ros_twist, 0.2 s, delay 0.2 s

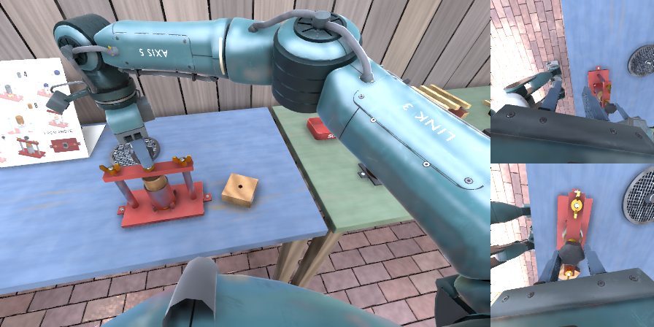R 468 134 1033, -1 -1 -100, 95 32 -1, 43. L 340 306 1157, -1 -1 -100, 94 -34 -1, 40. Base. Camera 109 -16 1329, 70 -13 -71, -18 -98 0

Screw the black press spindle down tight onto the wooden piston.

right_twist: {linear: {x: 0.001, y: 0.003, z: -0.001}, angular: {x: 0.02, y: -0.02, z: -2.14}}
right_gripper: {position: 0.033}
left_twist: {linear: {x: 0.000, y: 0.000, z: 0.000}, angular: {x: 0.00, y: 0.00, z: 0.00}}
left_gripper: {position: 0.040}
cmd_vel: {linear: {x: 0.000, y: 0.000}, angular: {z: 0.00}}
